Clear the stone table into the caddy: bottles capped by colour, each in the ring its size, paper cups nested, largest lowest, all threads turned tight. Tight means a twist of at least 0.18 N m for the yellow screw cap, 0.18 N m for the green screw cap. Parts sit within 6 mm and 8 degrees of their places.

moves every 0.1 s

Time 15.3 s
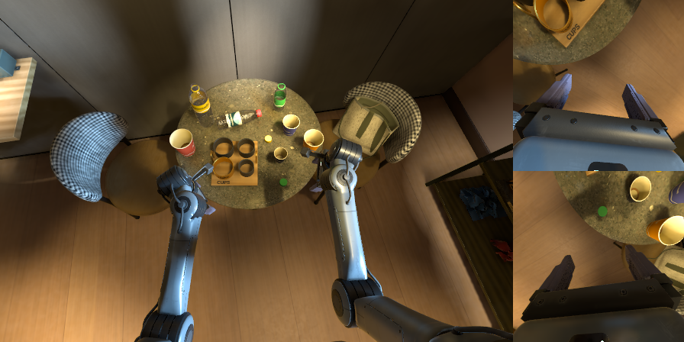C569 R556701319486599506517496598094e561654227 L458704299516599503556494418094e455653210

R500500500500500500460 L500500500500500500497
R499500504500500500460 L501496501501498500500
R497499511500500500460 L504491501503495499500
R495498524500500500460 L508481503506489497500
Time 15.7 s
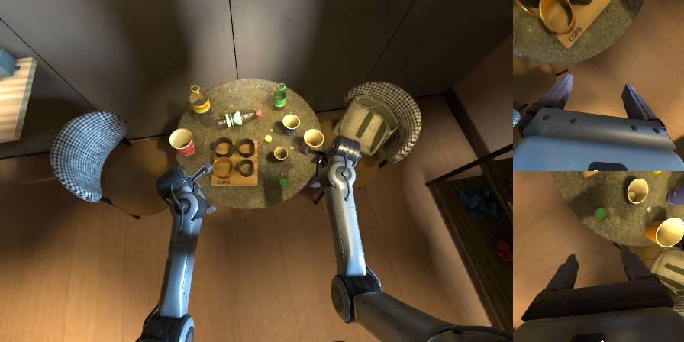C569 R555700323486599506517496598071e560653229 L459701299516598508561496421091e456653209

R493497538501500499471 L512471504508483496500
R493496550503497498500 L515463506511478495500
R494494560505491497500 L518460506513475495500
R500493564508478494500 L519459506514473494500
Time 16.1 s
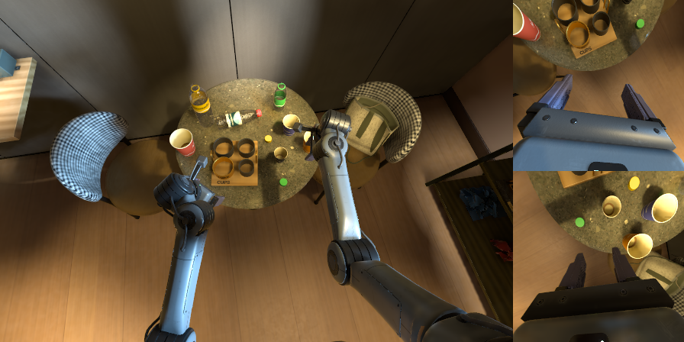C569 R553699346489599510506491599050e559647248 L466684301517594531585502447091e457654203

R505491565510462491500 L517458507514472494500
R512490562511453489500 L515460505513474494500
R518488560510450488500 L511466504512477495500
R526486553509449487500 L508477502509482496500
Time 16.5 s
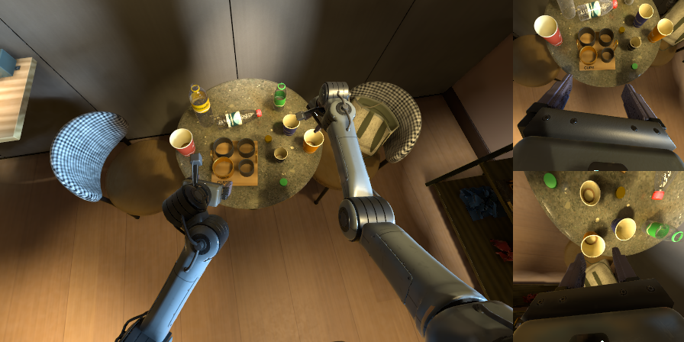C569 R559694373496598519438483577050e564634270 L472668303508584554598502483091e443654204

R532483547508449486500 L503488502505489497500
R538483538507449485500 L502495501502494498500e486497505
R544481529507449484500 Le493499500
R547480518506450482500
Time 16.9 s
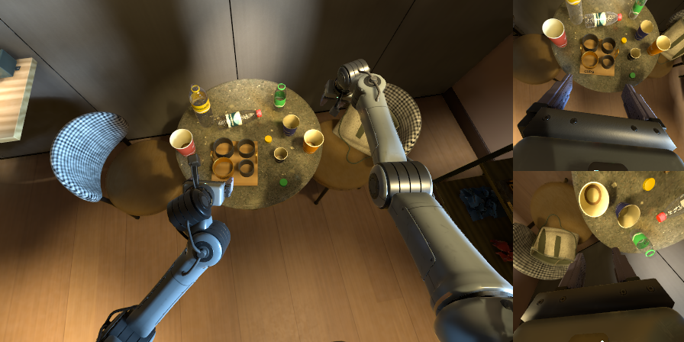C569 R576686388501596528400499509050e577618284 L473666304505582557600500491091e433652209

R548479508505451481500
R549478499504452480500
R549477490503452479500
R546478482501452478500
